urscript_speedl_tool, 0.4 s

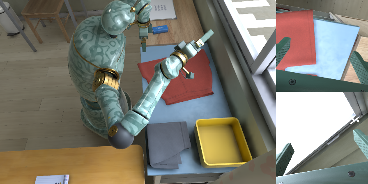R 220 538 599, 71 -4 71, -35 85 40, 110. L -9 752 835, 0 100 0, 2 0 100, 110. Base. Camera 1695, -5 83 55, 100 6 0

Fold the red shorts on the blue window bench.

speedl(in_tool([0.150, 0.092, -0.019, -0.63, 0.93, 0.53]), a=5) # right
rq_move(0) # right
speedl(in_tool([0.000, 0.000, 0.000, 0.00, 0.00, 0.00]), a=5) # left
rq_move(0) # left
set_base([0.000, 0.000, 0.000])
